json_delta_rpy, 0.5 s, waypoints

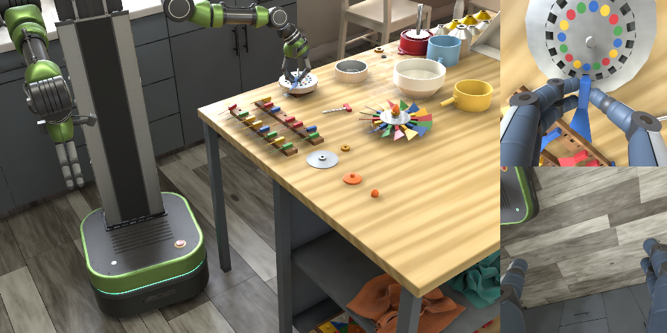R 659 -171 1046, 0 0 -100, 100 0 0, 126, tips 0 -75 146, 12 74 147, -12 74 147. L 164 647 883, -2 -3 -100, 54 84 -3, 7, tips 0 13 145, 12 -11 146, -12 -11 146. Base. Camera 1911 -129 1810, -78 26 -56, 35 93 -6

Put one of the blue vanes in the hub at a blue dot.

{"right": {"position": {"x": 0.0, "y": -0.2, "z": 0.0}, "rotation": {"roll": 0.1, "pitch": -0.1, "yaw": 0.0}}, "left": {"position": {"x": -0.5, "y": 0.1, "z": -7.9}, "grip": 0.00, "thumb": {"thumb_x": 0.0, "thumb_y": -8.5, "thumb_z": -2.8}, "index": {"index_x": 0.0, "index_y": 7.9, "index_z": -3.0}, "middle": {"middle_x": 0.0, "middle_y": 6.5, "middle_z": -2.3}}, "base": {"forward": 0.0, "left": 0.1, "turn_left": 0.0}}
